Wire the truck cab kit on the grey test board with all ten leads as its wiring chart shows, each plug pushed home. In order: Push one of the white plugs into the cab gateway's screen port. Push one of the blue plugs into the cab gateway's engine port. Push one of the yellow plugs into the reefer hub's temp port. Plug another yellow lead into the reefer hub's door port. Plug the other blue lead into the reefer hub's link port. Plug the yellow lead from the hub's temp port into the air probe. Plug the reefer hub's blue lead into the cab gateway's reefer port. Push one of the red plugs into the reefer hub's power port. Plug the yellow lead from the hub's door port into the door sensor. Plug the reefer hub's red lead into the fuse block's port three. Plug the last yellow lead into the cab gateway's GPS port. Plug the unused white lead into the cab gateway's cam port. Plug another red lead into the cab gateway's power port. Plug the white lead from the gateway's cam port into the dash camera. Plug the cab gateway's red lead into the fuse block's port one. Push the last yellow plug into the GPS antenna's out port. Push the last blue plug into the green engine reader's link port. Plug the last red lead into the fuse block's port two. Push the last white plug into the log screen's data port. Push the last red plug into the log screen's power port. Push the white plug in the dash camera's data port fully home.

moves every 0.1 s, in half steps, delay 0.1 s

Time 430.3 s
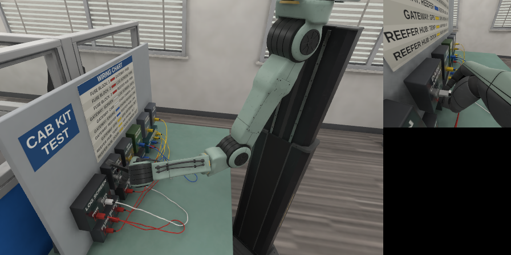C532 R437662404445582513522500597006t519538648i521574650m508552590r487548580e544619400

R500500500t500503500i500501500
Rt500499500i500499500
Rt501512496i502484496m500500498r500500498
Rt503526490i505471488m500499496r500500496
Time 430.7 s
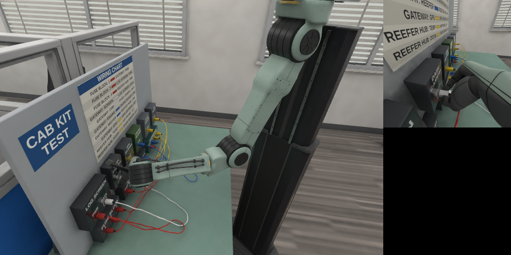C532 R437662404444582513522500597004t519540649i521574650m508552590r487548580e544619400

Rt504536484i507463482
Rt504535484m500500496r500500496
Ri503464481m500500496r500500497
Rt505534485m500500496r500500497
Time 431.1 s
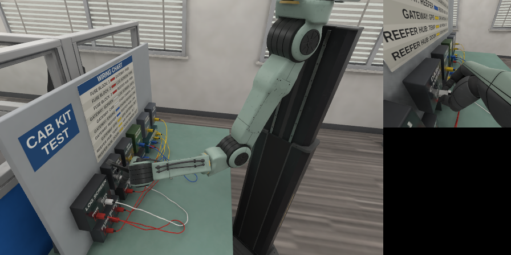C532 R437662404445582513522500597000t519543647i523570650m508552586r487548576e544619400

Rt506534485i506464482m500500496r500501497
Rm500500496r500501497
hold
R498500498500504500500m500500497r500501497
